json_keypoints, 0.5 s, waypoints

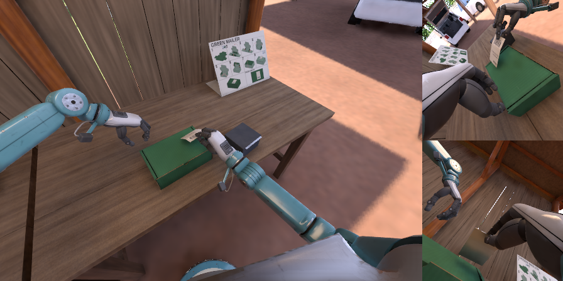R 526 -81 942, 78 51 -36, 34 13 93, 0, tips 15 42 124, 16 53 125, 6 44 67. L 572 130 936, 0 0 -100, -35 94 0, 32, tips 15 -24 124, 21 -70 125, 4 -71 125. Base. Head -15 49. Camera 138 -20 1374, 63 -17 -76, -26 -97 0
{"right": {"points": [431.9, -141.5, 984.7, 522.5, -82.1, 932.3, 529.3, -79.4, 950.9], "thumb": [15.3, 41.6, 123.9], "index": [16.4, 53.4, 125.4], "middle": [6.4, 43.9, 66.6]}, "left": {"points": [572.1, 130.2, 1055.9, 563.2, 154.0, 935.8, 581.2, 105.7, 936.0], "thumb": [15.3, -23.6, 124.2], "index": [21.1, -69.7, 125.4], "middle": [4.0, -70.5, 125.3]}, "base": [0.0, 0.0, 0.000], "head": [-0.265, 0.860]}

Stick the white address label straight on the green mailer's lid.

{"right": {"points": [436.4, -78.5, 982.0, 529.3, -20.4, 931.9, 535.7, -17.9, 950.8], "thumb": [15.5, 45.2, 122.9], "index": [16.7, 49.6, 124.1], "middle": [6.4, 43.9, 67.0]}, "left": {"points": [572.2, 130.2, 1055.9, 563.2, 154.0, 935.8, 581.3, 105.4, 936.0], "thumb": [15.4, -23.3, 124.2], "index": [21.2, -69.9, 125.4], "middle": [3.9, -70.8, 125.5]}, "base": [0.2, 0.1, 0.000], "head": [-0.262, 0.859]}
